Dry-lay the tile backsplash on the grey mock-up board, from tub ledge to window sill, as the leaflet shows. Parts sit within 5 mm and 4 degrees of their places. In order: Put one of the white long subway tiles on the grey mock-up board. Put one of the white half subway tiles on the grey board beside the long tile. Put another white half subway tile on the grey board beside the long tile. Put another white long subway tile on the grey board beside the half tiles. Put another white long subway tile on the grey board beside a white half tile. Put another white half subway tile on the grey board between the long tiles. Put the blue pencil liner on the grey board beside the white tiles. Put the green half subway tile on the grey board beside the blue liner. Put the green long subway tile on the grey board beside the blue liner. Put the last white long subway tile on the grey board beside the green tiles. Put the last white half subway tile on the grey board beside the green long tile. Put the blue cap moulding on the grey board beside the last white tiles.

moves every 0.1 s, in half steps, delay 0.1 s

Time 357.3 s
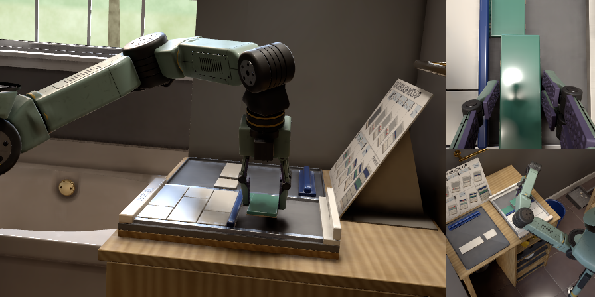C511 R521567517509593536599495488051e462514568

R500520503502500501500
R500516503506500500500
R500512500510500498500
R500508497510500498500
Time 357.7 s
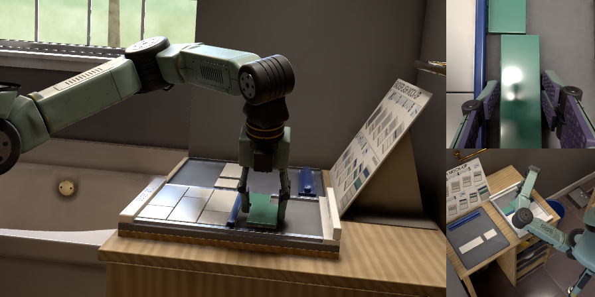C511 R521571517509592538599496488051e464515567

R500504497506500500500
R500502500503500500500
hold
hold
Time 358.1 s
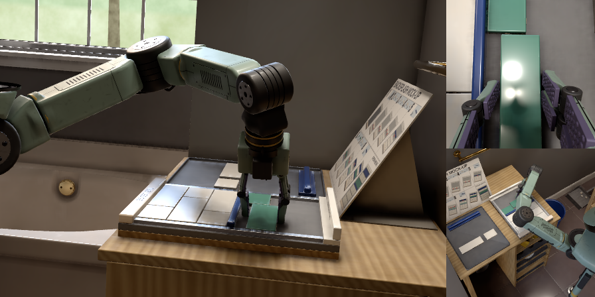C511 R521572517509590542599495488051e464515566

R500502500502500501510
hold
hold
hold
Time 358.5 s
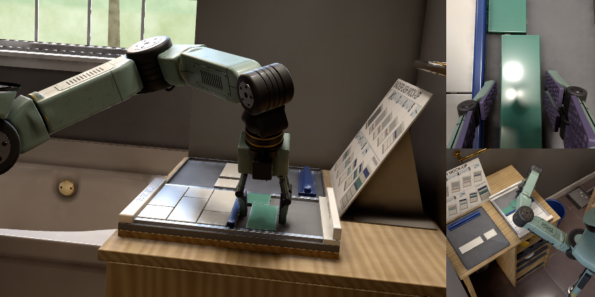C511 R521572517509590542599496488061e464515565

R502498501500500506500
R502494504501500517500
R505490507503500524500
R505490507503500527500
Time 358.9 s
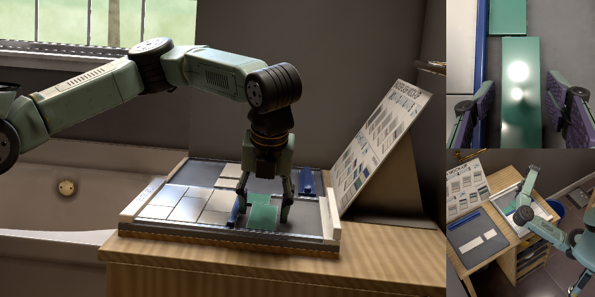C511 R522571518500590543599506488061e466516562

R498492506503500521500
R486496504
R479498503
R476500503
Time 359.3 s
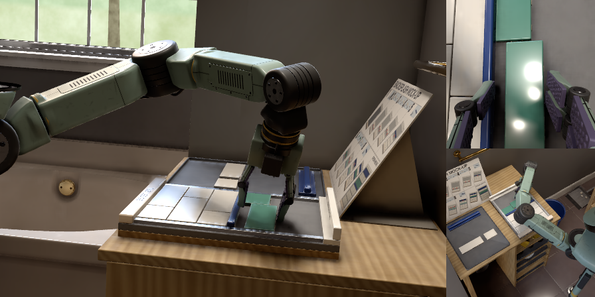C511 R520570519491589544598515488061e467516561

R479500503
R485500502500500503500
R492500501
hold
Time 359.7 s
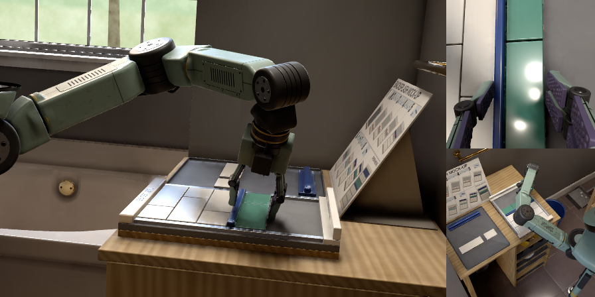C511 R517570519491589544598516488062e466516563

hold
R500492506
R507484514e498502506
R507472538500500500500
R503468564
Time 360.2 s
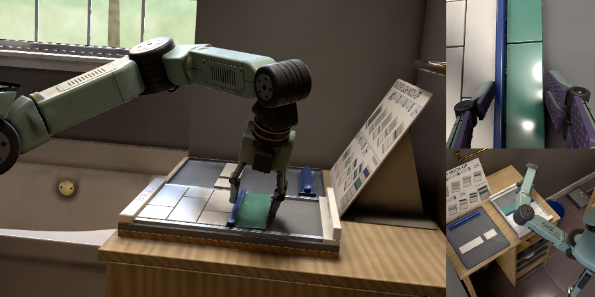C511 R517568521491589544598516488061e465515564

R497468588500500497500
R491476601500500494500
R488484607499500492500
R489490613499500489500
